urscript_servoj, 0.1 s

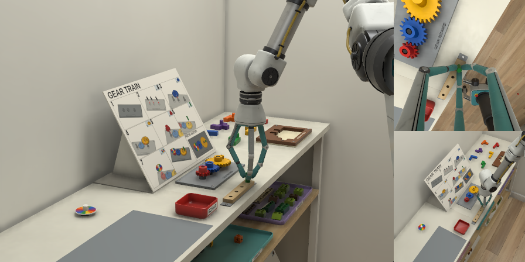R joints 2 129 -52 132 96 -28 -128, 259 -563 36, 0 0 -100, -84 54 0, 9, tips 0 -12 199, 10 6 200, -8 4 200. Torso joints 312. Base. Camera 521 1067 611, -7 -96 -26, -100 7 0
servoj([0.0399, 2.2576, -0.9016, 2.2988, 1.6809, -0.4801, -2.2413])
rq_move(242)
set_thumb([0.000, -0.012, 0.199])
set_index([0.010, 0.006, 0.200])
set_middle([-0.008, 0.004, 0.200])
set_torso([0.312])
set_base([0.000, 0.000, 0.0000])

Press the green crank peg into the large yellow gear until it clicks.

rq_move(255)
set_thumb([0.000, -0.005, 0.197])
set_index([0.000, 0.000, 0.196])
set_middle([0.002, -0.002, 0.195])
set_base([0.000, 0.000, 0.0001])
